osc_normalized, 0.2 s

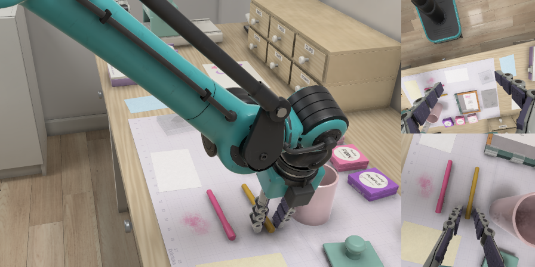R 700 -45 825, 0 34 -94, 100 1 0, 28. L 505 260 1054, 0 0 -100, 0 100 0, 116. Camera 423 -580 1340, 24 83 -51, 96 -27 1

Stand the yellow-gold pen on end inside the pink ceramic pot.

[0.000, 0.000, 0.000, 0.000, 0.000, 0.000, 0.69, 0.000, 0.000, 0.000, 0.000, 0.000, 0.000, -1.00]
